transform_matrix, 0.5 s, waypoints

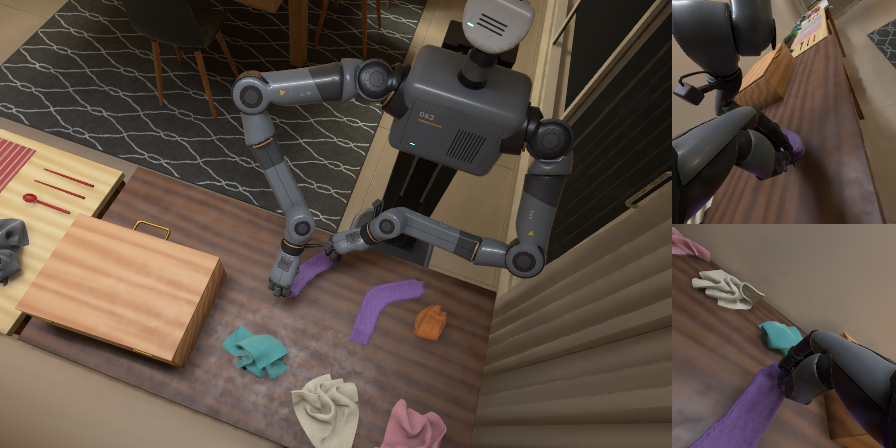R 518 -276 895, 11 -1 -99, 99 -7 11, 0, tips 17 47 120, 25 59 125, 6 57 124, -13 52 121. L 355 -176 897, 8 -12 -99, -52 84 -14, 0, tips 17 -46 120, 25 -58 125, 6 -57 124, -13 -52 121. Base. Camera 861 -95 2074, -45 -9 -89, -34 94 8
right matrix: 0.068 0.992 0.110 0.518 0.998 -0.068 -0.006 -0.276 0.001 0.110 -0.994 0.895; gripper: 0.000; thumb: 0.017 0.047 0.120; index: 0.025 0.059 0.125; middle: 0.006 0.057 0.124; ring: -0.013 0.052 0.121
left matrix: -0.852 -0.518 0.076 0.355 -0.523 0.844 -0.117 -0.176 -0.003 -0.140 -0.990 0.897; gripper: 0.000; thumb: 0.017 -0.046 0.120; index: 0.025 -0.058 0.125; middle: 0.006 -0.057 0.124; ring: -0.013 -0.052 0.121
base: 0.000 0.000 0.000

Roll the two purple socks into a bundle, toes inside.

right matrix: 0.068 0.992 0.110 0.509 0.998 -0.068 -0.007 -0.206 0.000 0.110 -0.994 0.895; thumb: 0.020 0.066 0.110; index: 0.023 0.040 0.116; middle: 0.006 0.050 0.121
left matrix: -0.848 -0.526 0.069 0.346 -0.531 0.840 -0.112 -0.108 0.000 -0.132 -0.991 0.896; thumb: 0.021 -0.067 0.109; index: 0.024 -0.041 0.117; middle: 0.006 -0.049 0.120
